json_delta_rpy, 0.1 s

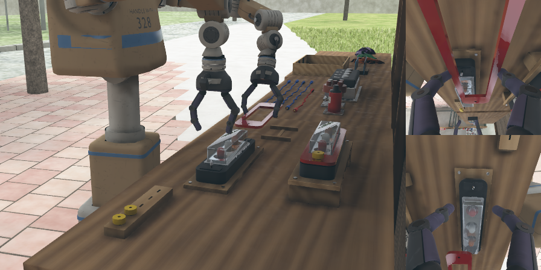R 328 -205 155, 0 0 -100, -99 16 0, 66, tips 0 -42 146, 0 41 147. L 418 126 121, -7 -40 -91, 99 -15 0, 78, tips 0 50 146, 0 -45 147. Base. Camera 546 -1359 476, -20 94 -28, 98 21 0

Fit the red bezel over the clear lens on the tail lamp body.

{"right": {"position": {"x": -0.1, "y": -0.3, "z": 0.0}}, "left": {"position": {"x": -7.9, "y": -22.8, "z": 0.0}, "grip": 0.51}}
